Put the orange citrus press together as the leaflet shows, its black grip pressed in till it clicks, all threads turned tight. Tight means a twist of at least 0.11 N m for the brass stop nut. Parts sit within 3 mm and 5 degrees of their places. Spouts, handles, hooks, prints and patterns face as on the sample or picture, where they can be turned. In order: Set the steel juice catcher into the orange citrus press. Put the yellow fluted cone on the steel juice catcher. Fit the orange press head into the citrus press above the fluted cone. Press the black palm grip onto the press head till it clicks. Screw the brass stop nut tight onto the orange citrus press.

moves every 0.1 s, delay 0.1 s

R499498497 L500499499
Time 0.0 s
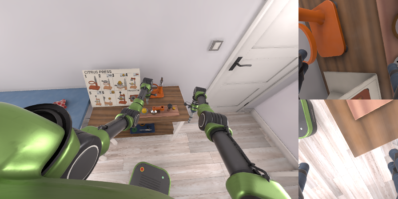C552 R591696366500600500531500595126t500425646i512574647m488574647e575610304 L500692415515588545473548416126t500575645i512426647m488426647e469630321

R504499497502498502500 L495495499501499500500
R512502497506494505500 L487489501503498499500
R523504496513487509500 L474479502505495499500
R532504493520479513500 L461469503508493498500
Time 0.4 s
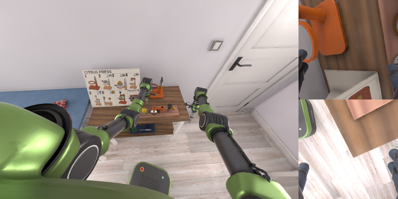C552 R594697366495600505526497597126t500425646i512574647m488574647e577613301 L496690415514587548475550417126t500575645i512426647m488426647e468632320

R532500488525471514500 L451459501510491497500
R527495484527466513500 L445455498511490497500
R517490480527461510500 L444453495512490497500
R508486478527458507500 L443453492513490498500
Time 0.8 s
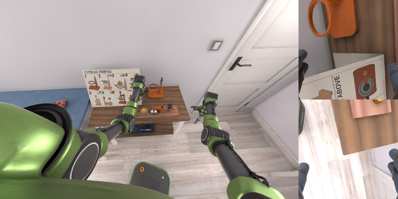C552 R602697364478594525500475597126t500425646i512574647m488574647e580625290 L482679416512581557483558420126t500575645i512426647m488426647e462636315

R499484474525456503500 L443453489513490499500
R492482471523454500500 L443453486514490499500
R486480467521453497500 L443454483514489499500
R482479465519451494500 L442456481515489499500
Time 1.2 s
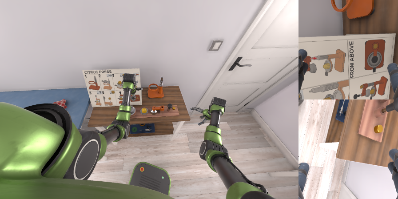C552 R602692357460585534459450576126t500425646i512574647m488574647e579637275 L465664414507572569493569428126t500575645i512426647m488426647e455642308

R479478461517450491500 L440459479516488500500
R478478459516450489500 L438462478516488500500
R478478457514450486500 L436467477516487501500
R480479456512450484500 L434472475515486501500
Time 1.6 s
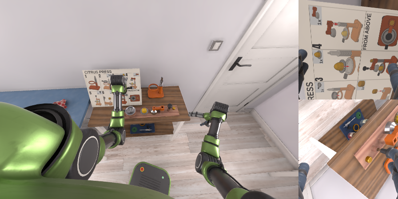C552 R596685345451583526423445532126t500425646i512574647m488574647e573646262 L445650408498559581502581441126t500575645i512426647m488426647e449646300

R482478455510450481500 L434478471514486502500
R485477454509451479500 L434483468512485502500
R488476453507451477500 L435486464511485503500
R491474453506452475500 L436489460510484503500
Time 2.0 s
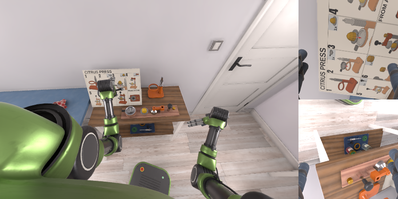C552 R591678331459591511410462480126t500425646i512574647m488574647e565651249 L424643400484546587509589454126t500575645i512426647m488426647e445650290

R495472455504454473500 L440491456509485503500
R499470457503457472500 L445492454508485502500
R501472464502464475500 L455493458506487502500
R502476472501473480500 L466495467504490502500
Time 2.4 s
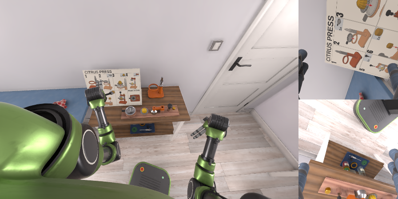C552 R590670317485599501424489436126t500425646i512574647m488574647e558654236 L405640387469537587513593465126t500575645i512426647m488426647e444653279

R503484482501483486500 L479497478502493502500
hold
hold
L500499498
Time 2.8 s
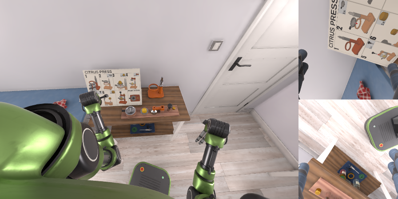C552 R591665312501600501438501422126t500425646i512574647m488574647e555655228 L397639380462534586514594468126t500575645i512426647m488426647e445654274

L500499498
hold
hold
hold
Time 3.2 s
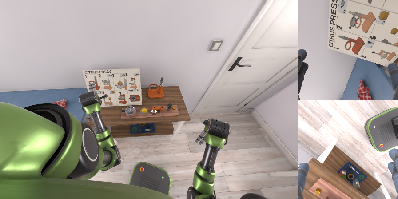C552 R591665312501600501438501422126t500425646i512574647m488574647e555655228 L397639380461534586514594468126t500575645i512426647m488426647e445654273

R500499498 L500499498
R500499498 L500499498
hold
R500500498
hold
R500500498 L500499498
hold
B501500501
